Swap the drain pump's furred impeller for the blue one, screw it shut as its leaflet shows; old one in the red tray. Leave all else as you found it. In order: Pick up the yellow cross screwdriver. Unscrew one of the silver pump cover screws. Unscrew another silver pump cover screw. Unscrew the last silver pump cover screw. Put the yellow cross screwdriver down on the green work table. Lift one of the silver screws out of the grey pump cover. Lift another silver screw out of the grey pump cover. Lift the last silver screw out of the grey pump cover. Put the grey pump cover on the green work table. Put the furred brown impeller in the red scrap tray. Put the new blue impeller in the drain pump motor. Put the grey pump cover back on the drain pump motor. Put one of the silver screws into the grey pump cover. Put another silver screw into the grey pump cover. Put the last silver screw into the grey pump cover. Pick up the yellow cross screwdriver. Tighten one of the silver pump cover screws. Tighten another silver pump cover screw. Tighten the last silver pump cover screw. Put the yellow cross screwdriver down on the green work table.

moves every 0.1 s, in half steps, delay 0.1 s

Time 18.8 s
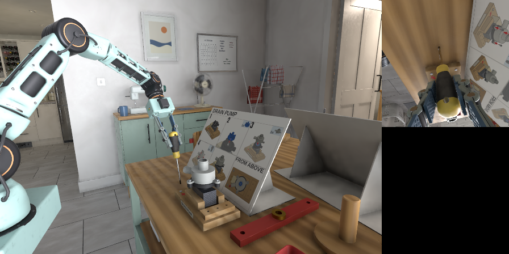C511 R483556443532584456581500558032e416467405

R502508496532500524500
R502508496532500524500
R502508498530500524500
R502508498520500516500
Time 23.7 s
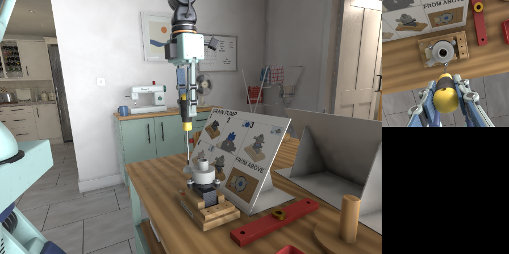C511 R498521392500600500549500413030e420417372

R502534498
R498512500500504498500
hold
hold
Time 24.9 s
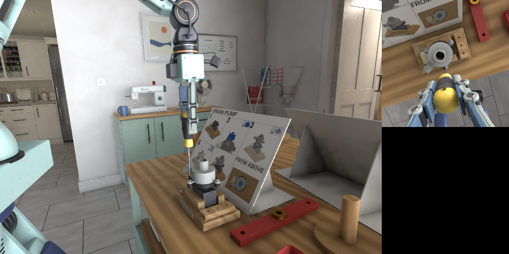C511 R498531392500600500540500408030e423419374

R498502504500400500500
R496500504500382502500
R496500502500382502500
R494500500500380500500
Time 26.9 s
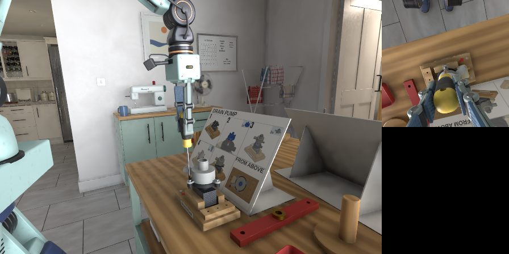C511 R496531391501600500447500585030e425417361

R502502494500380500500
R502502496498380500500
R504502496498380500500
R506502498498378502500
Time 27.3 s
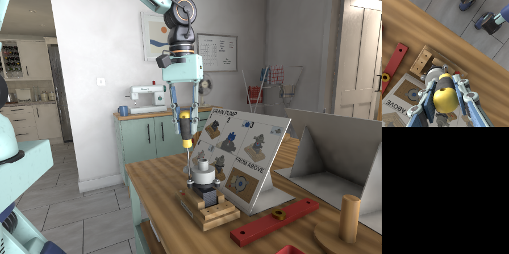C511 R496531390501600501401501513030e426417358

R506502498498380502500
R504502500498380500500
R502502500498380500500e516506476
R504502502498380500500
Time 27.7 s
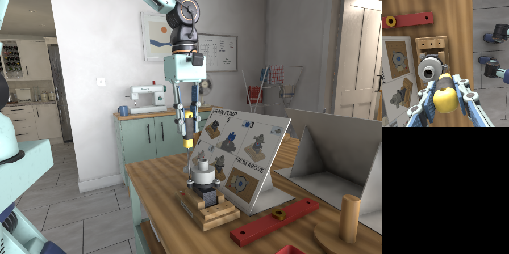C511 R498531390501600501428501430030e429418354

R504502500498380502500
R502502502498380502500
R500502502498390500500
R500502500498430500500
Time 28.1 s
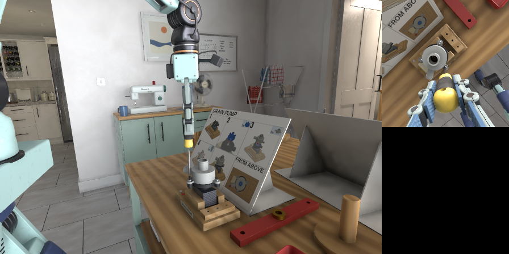C511 R498531392500600501510501401030e433420349

R500502498
hold
hold
R498494500
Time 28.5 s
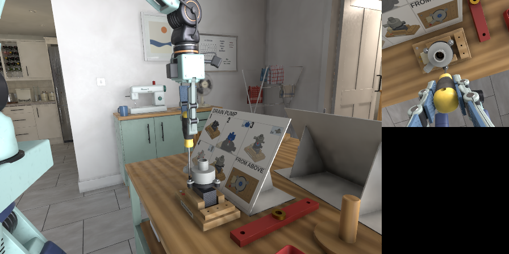C511 R498531392500600501540501408030e434421347

R498488502498508500500
R498490502498548502500
R500496500498594500500
R500498496498614500500
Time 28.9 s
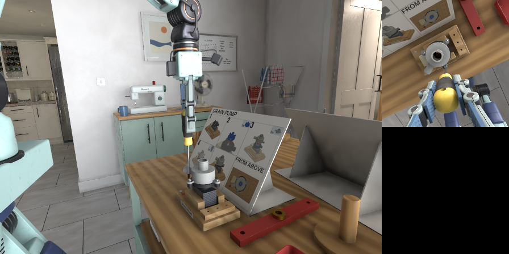C511 R498529392500600500515500401030e433420349

R498498496500616498500
R498500496500618498500
R498500498500620500500
R496498498500622500500
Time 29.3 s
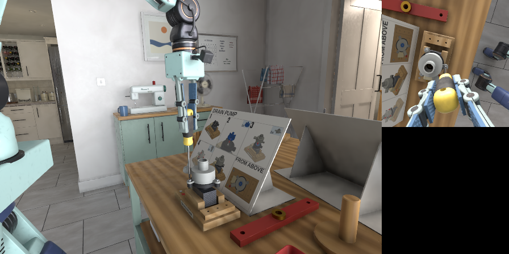C511 R498529391501600500434500425030e430418353

R496498498500620500500
R494498500500618500500
R494500502500620500500
R496500502500618500500
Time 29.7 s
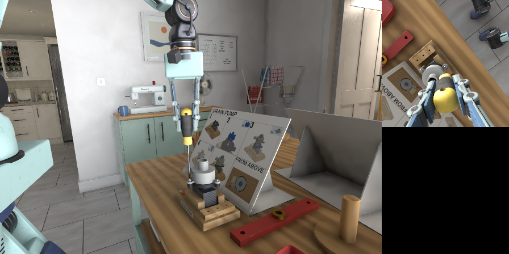C511 R497529391501600500400501505030e427417357

R496500502500620500500
R496500502500620500500
R498500504500618500500
R498498504500622500500
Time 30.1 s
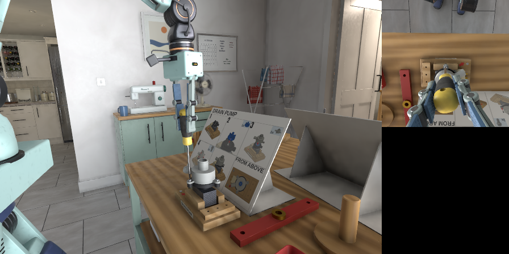C511 R496529391501600500442501581030e425417360

R500500506500620500500
R500500506502620500500
R502500504502618500500
R504498502500620500500
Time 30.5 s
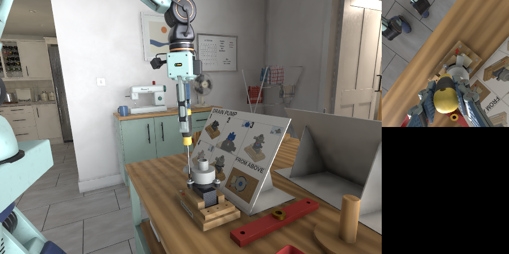C511 R496529392500600500528500596030e424417364

R504498502500618500500
R504500504500622500500
R504500502500620500500
R506500500500620500500
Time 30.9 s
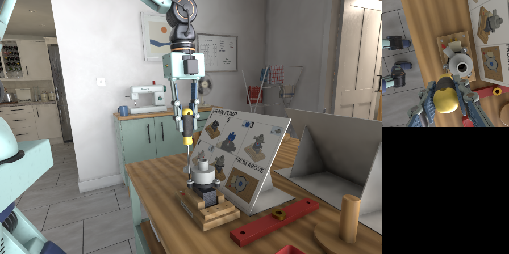C511 R497529393500600500592500539030e424417367

R506500498500620500500
R504500498500620500500
R502500498500620500500
R502500496500618500500
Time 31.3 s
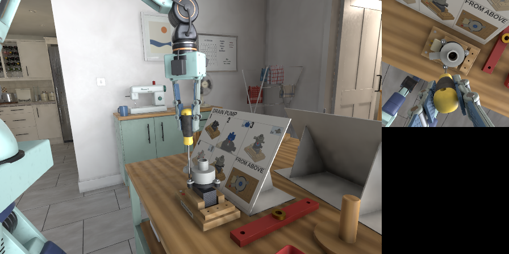C511 R498529392500600500588500452030e423418370

R502502494500612500500
R502508498500570500500
R500510500498516500500
R500508502498454500500
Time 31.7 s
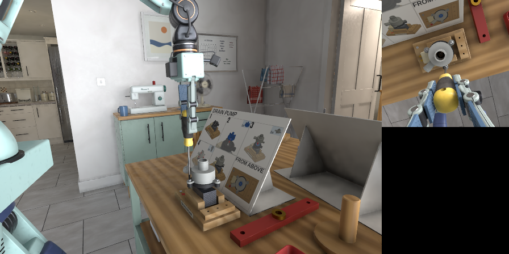C511 R498530392501600500541500409030e423418373

R498504502500406500500
R496502502500384500500
R496502502500378500500
R496502502498378500500
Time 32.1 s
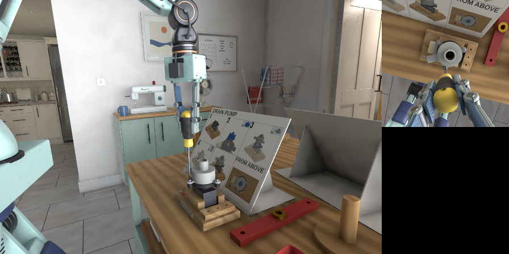C511 R498531393501600500590499456030e423418371

R496502500498380500500
R496502498500382500500
R496502496500380500500
R496502498498380500500
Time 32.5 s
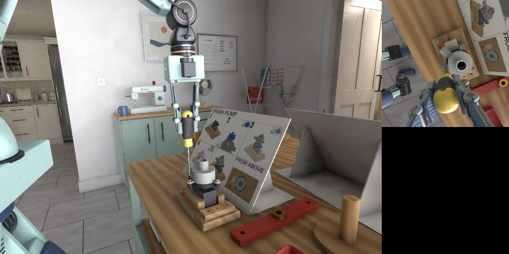C511 R497531393501600501590499543030e424417368

R496502498498380500500
R498502496498380500500
R498502494500382500500
R500502494500380500500
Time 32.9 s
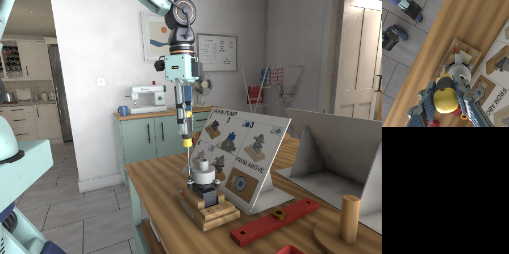C511 R496531392500600500523500597030e425417365

R500502494498380500500
R502502496498380498500
R502502496500382498500
R504502496500378500500
